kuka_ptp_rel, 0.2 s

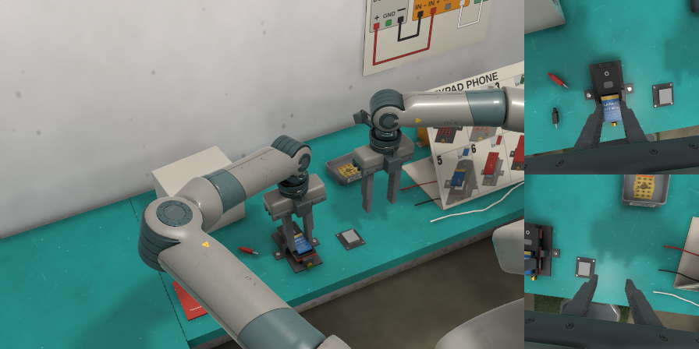R joints 100 22 -96 89 -80 88 -118, 644 -75 94, 0 0 -100, 7 -100 0, 56. L joints 104 30 -107 96 103 -75 67, 634 130 55, 0 -7 -100, 7 -99 7, 33. Torso joints 569. Camera -277 481 1097, 73 -22 -65, -33 -94 -6

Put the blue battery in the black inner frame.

L: PTP_REL {A1 -0.06, A2 -0.11, A3 0.03, A4 -0.19, A5 0.01, A6 -0.02, A7 -0.07}
L: GRIP(22.9)
